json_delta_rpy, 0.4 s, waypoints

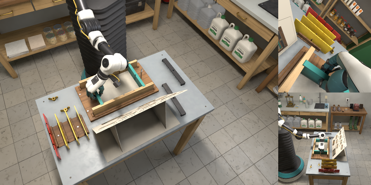R 492 -536 65, -3 3 -100, -40 -92 -2, 10, tips 16 33 124, 24 57 125, 7 58 125, -10 43 55, -22 41 51. Base. Camera 1000 -880 970, -32 46 -83, 79 61 4

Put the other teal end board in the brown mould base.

{"arm": {"position": {"x": -0.2, "y": 0.2, "z": -1.6}, "rotation": {"roll": 0.1, "pitch": 0.1, "yaw": 0.0}, "grip": 0.20, "thumb": {"thumb_x": -0.3, "thumb_y": -6.4, "thumb_z": 0.3}, "index": {"index_x": 0.1, "index_y": 7.2, "index_z": 0.2}, "middle": {"middle_x": -0.2, "middle_y": 7.2, "middle_z": 0.1}, "ring": {"ring_x": -0.1, "ring_y": -0.4, "ring_z": 0.9}, "little": {"little_x": 0.7, "little_y": -0.8, "little_z": 0.8}}}
